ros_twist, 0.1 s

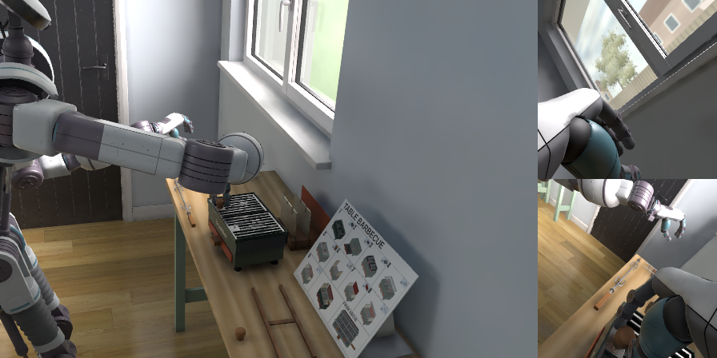R 617 -9 159, -1 0 -100, -9 100 1, 0, tips 5 45 153, 39 73 155, 9 56 87. L 649 550 184, 60 41 -69, -56 -40 -73, 24, tips 22 -36 153, 30 -80 155, 6 -81 155. Base. Camera 43 -1601 1053, 38 82 -43, 92 -39 7

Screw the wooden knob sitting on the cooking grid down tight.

right_twist: {linear: {x: 0.000, y: 0.000, z: 0.000}, angular: {x: 0.00, y: 0.00, z: 0.00}}
right_gripper: {position: 0.000}
right_thumb: {thumb_x: 0.023, thumb_y: -0.012, thumb_z: -0.007}
right_index: {index_x: -0.012, index_y: 0.005, index_z: -0.004}
right_middle: {middle_x: 0.000, middle_y: 0.000, middle_z: 0.000}
left_twist: {linear: {x: 0.000, y: 0.000, z: 0.000}, angular: {x: 0.00, y: 0.00, z: 0.00}}
left_gripper: {position: 0.025}
left_thumb: {thumb_x: 0.000, thumb_y: 0.000, thumb_z: 0.000}
left_index: {index_x: 0.000, index_y: 0.000, index_z: 0.000}
left_middle: {middle_x: 0.000, middle_y: 0.000, middle_z: 0.000}
cmd_vel: {linear: {x: 0.000, y: 0.000}, angular: {z: 0.00}}
